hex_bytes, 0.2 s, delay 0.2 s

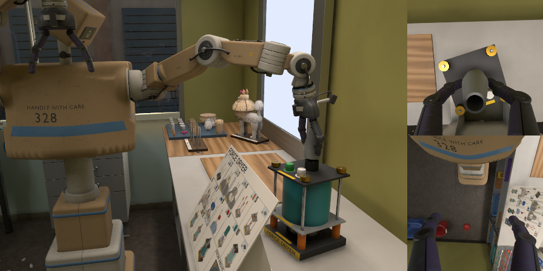R -374 52 925, 0 100 0, 99 0 17, 126, tips 0 -74 146, 0 74 147. L 299 286 927, 20 98 3, 17 -1 -99, 41, tips 0 29 145, 0 -28 146. Base. Camera 576, 0 26 97, 100 2 0

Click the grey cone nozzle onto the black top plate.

800800800800800800000800800800800800800800800800800800800CAA800800800800800800800800800
